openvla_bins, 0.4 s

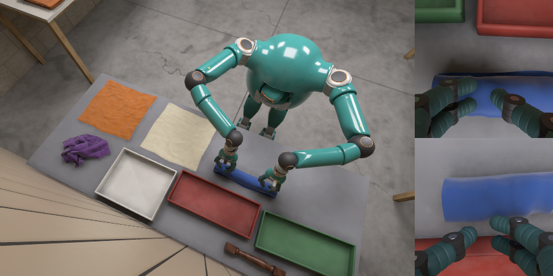R 82 148 1073, -13 62 77, 92 37 -15, 13, tips 0 -15 145, 12 14 146, -12 15 147. L 286 234 1040, -14 61 78, -91 -39 15, 13, tips 0 15 145, 12 -15 147, -12 -14 146. Base. Camera 1116, 2 -42 -91

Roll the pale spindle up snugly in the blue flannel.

128 128 128 128 128 128 27 128 128 128 128 128 128 128 128 128 128 128 128 128 128 128 26 128 128 128 128 128 128 128 128 128 128 128 128
